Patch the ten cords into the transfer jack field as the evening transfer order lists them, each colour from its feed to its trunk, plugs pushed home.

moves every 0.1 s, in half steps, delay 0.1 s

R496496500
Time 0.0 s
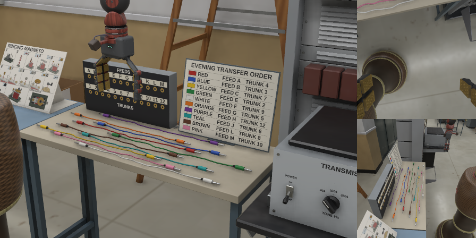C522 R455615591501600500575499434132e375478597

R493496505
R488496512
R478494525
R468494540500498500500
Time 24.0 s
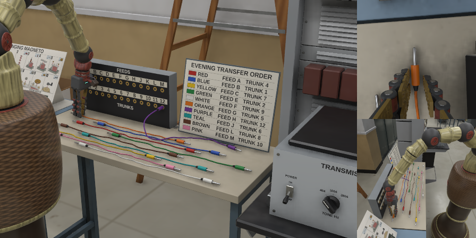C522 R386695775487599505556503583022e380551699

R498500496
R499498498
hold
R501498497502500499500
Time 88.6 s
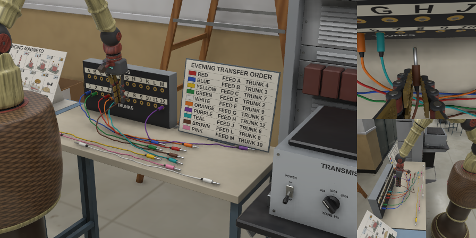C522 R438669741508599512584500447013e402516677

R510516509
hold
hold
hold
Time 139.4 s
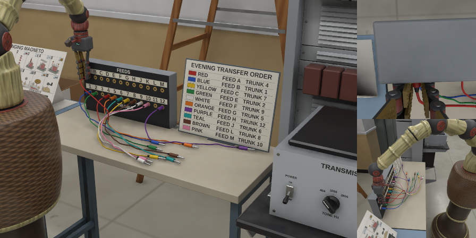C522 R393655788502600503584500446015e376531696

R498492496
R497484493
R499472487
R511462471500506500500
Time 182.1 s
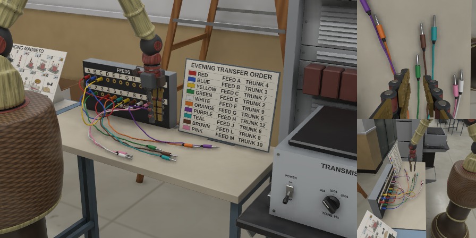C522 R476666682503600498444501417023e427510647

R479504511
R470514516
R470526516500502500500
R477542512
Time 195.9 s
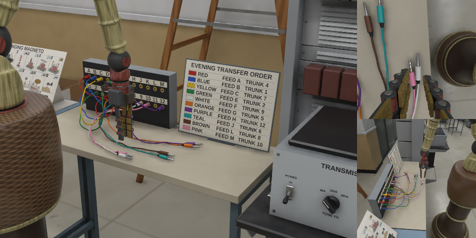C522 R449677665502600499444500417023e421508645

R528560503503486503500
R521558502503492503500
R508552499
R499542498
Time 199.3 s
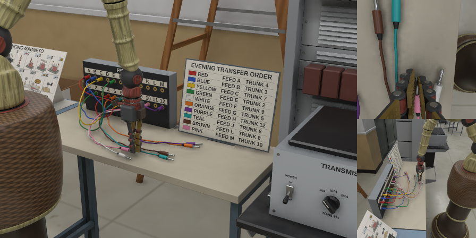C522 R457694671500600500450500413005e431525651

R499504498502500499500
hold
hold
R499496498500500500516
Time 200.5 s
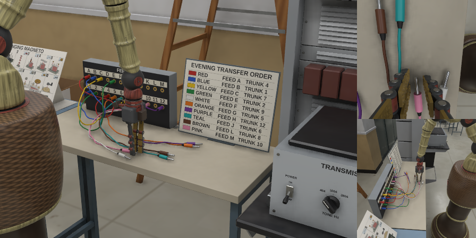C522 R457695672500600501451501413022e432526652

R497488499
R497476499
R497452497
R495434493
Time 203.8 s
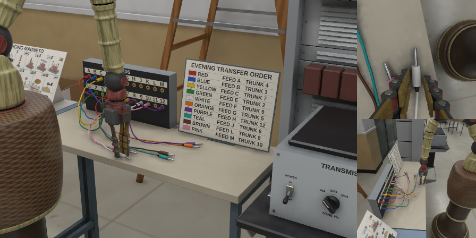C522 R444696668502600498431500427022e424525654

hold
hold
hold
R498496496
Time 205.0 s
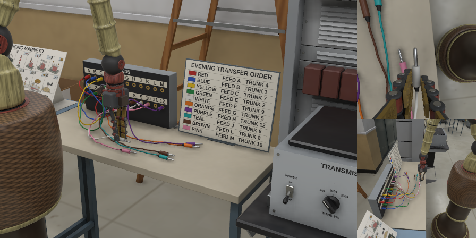C522 R442679673503600498441501419013e416511652

R482454573499450503500
R482462578501448502500
R481464576501446502500
R481464576501446502500
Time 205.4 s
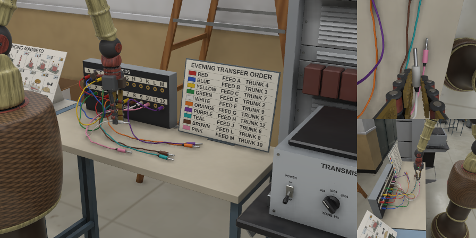C522 R439669688504600498471499404013e408505655

R481462576502446499500
R478464575502446499500
R479464577501446502500
R481466576501446502500
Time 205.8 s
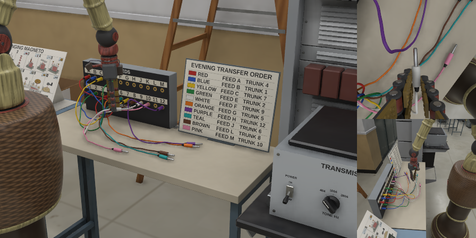C522 R435662704505600500509499400013e402502660

R484464577501446502500
R481464576501446502500
R481464576501446502500
R481464576503446501500
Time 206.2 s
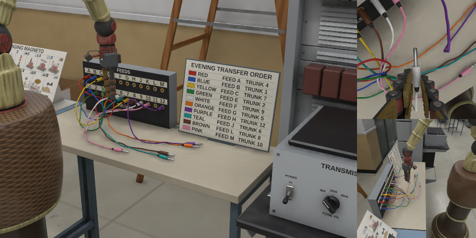C522 R431655721504600501546499411013e397502664

R480464579503446501500
R480472579502450499500
R481486585502460499500
R483504582500470500500
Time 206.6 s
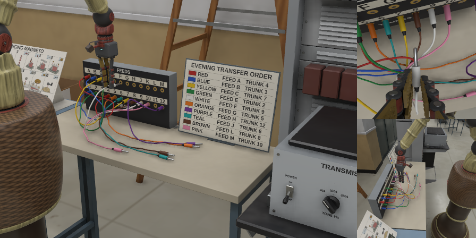C522 R427649737503600502575499434013e394504669

R490520568501484502500
R500530546503494501500
R507524525
R507514510
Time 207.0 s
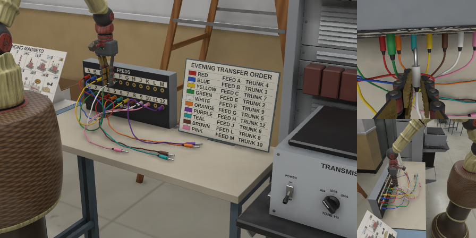C522 R425653752502600502584499446013e394512678

R503504501
hold
hold
hold
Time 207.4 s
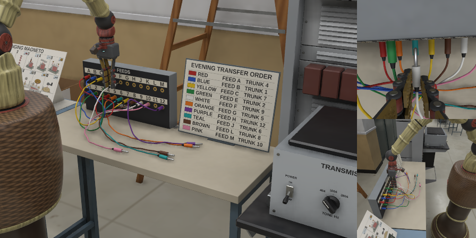C522 R426655754503600503584499446013e394515679

hold
hold
hold
R502494495
hold
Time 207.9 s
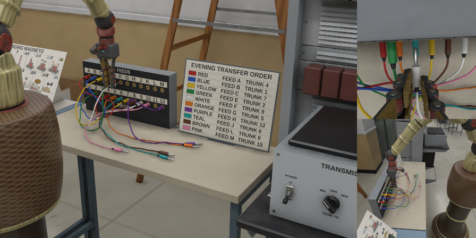C522 R426655754503600503584499446013e394515679

hold
hold
R503496501500498500500
R504496505498496501500
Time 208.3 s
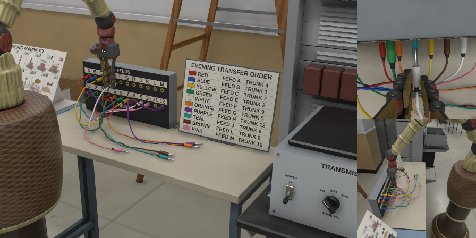C522 R426655754503600503584499446013e394515679

R507496510
R510496513
R514496518
R516494521503500501500
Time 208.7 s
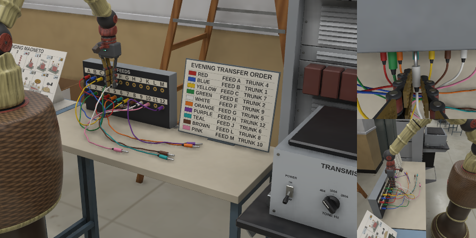C522 R428655756502600502585499447013e395517681

R516494521
R516492521504500498500
R518492525
R518490527
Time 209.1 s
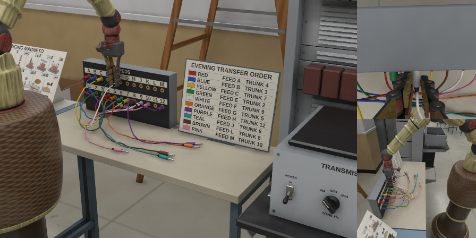C522 R430655760502600502585500447013e397520683

R519490529505500498500
R517490523
R509492511
R505492507
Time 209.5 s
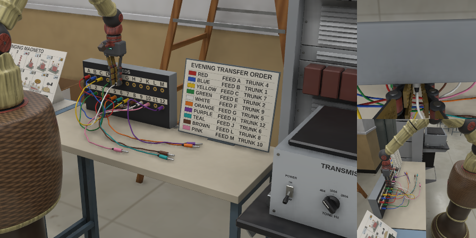C522 R432655763501600501585500447013e398523684

R503494501504500498500
R498494496
R498496495
hold
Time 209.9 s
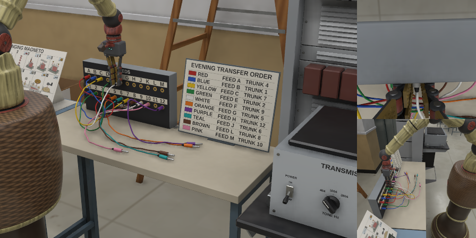C522 R432655763502600502585500447012e397522684

hold
R499494494500500500510
Re505504517
Re505506517
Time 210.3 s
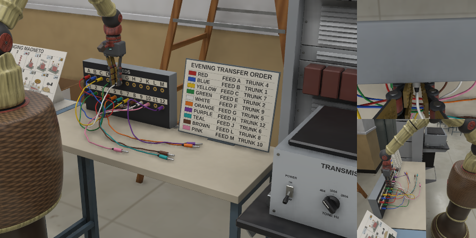C522 R432655762502600503585500447013e397521683

hold
hold
hold
R498492496
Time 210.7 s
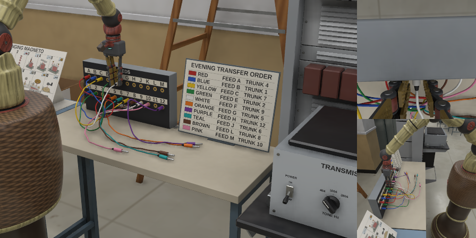C522 R432655762502600503585500447023e397520684

R498482495
R504468483500502500500
R516458467500506500500
R540462447500516500500
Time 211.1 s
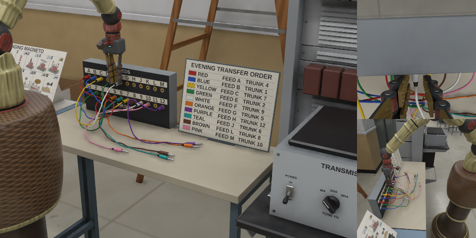C522 R432651760502600502584499446023e397518682

R565476430500528500500
R585492419500538500500
R593504418500544500500
R592514416498546501500
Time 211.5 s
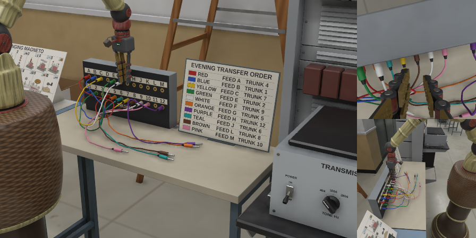C522 R446648746503600503571500430023e402511675

R591522414498546501500
R592524416499546498500
R591526414499548498500
R591526414499548498500
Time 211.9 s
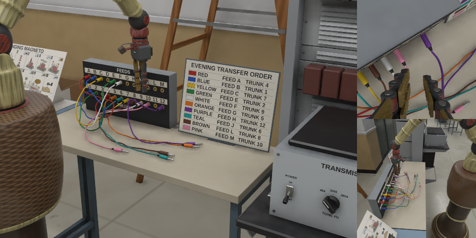C522 R464653730503600501545500411023e413512668

R593528413499546498500
R594526415499546498500
R592526416499546498500
R592526416501546497500
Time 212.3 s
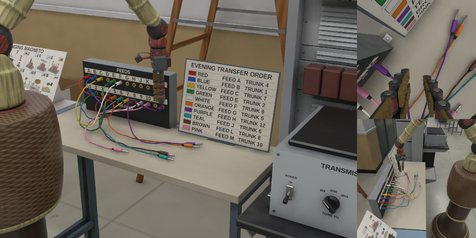C522 R483659712503600500513500401023e425516661

R592528416501546497500
R590526417499544498500
R587526420499538498500
R575522432499528498500
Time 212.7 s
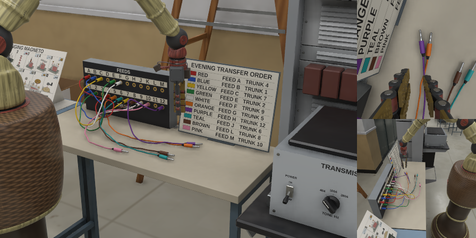C522 R502665695503600500481500402023e436522653

R553514451499518498500
R527506473499508498500
R509500490
hold
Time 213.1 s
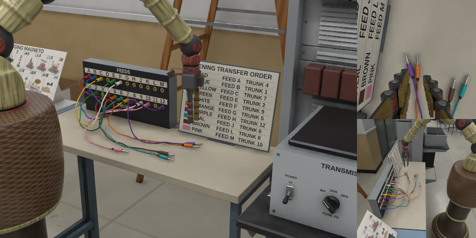C522 R512668686503600499470500405023e443527647

Re508502509
hold
R497496499
hold
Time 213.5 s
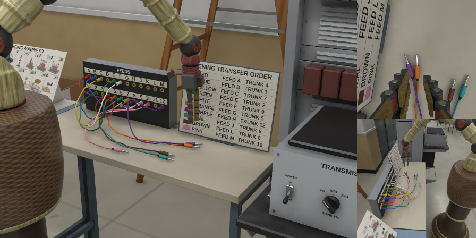C522 R512669686503600499470500405023e444526647

hold
hold
R496496502
R495496502
hold
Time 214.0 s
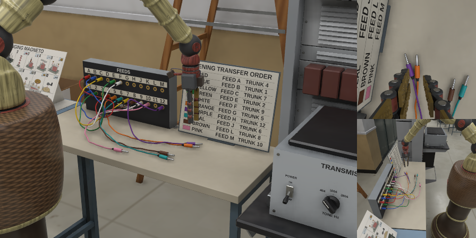C522 R512668686504600499470500404023e444526647

R494496501
hold
hold
R505510496500500500490
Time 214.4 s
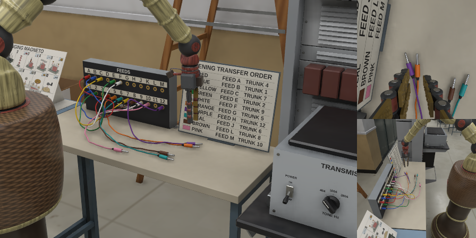C522 R511668686504600499470500404023e444526648

R514528492501502502500
R525558487502502504500
R532576484502502504500
R528584483503500503500
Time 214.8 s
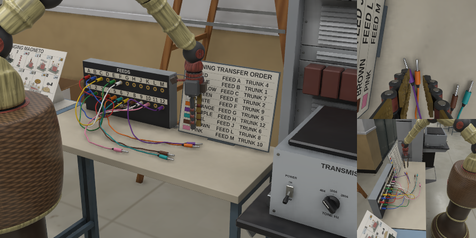C522 R515677685501600499469500405019e447532648

R521576489503500501500
R508560494
R498544496
R495526498
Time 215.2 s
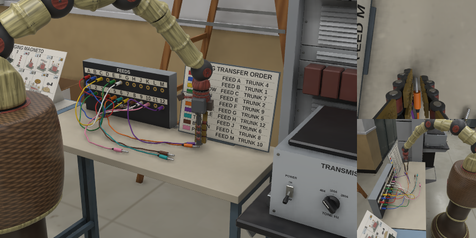C522 R519692683499600500469500405013e453547647

R496514500
hold
hold
hold
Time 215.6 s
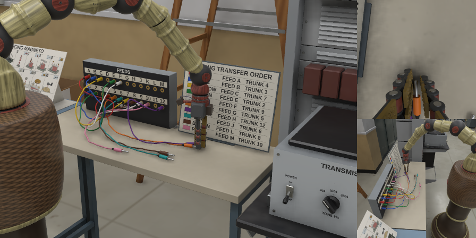C522 R519695683500600500469500405013e454550648

R497496499
hold
hold
R497496499500500500487
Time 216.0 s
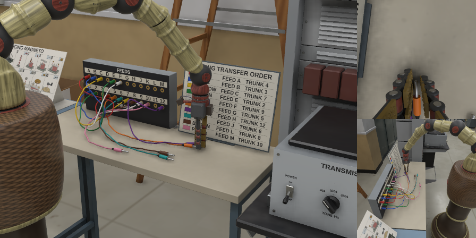C522 R519695683500600500469500405013e454550648

hold
hold
hold
hold
hold
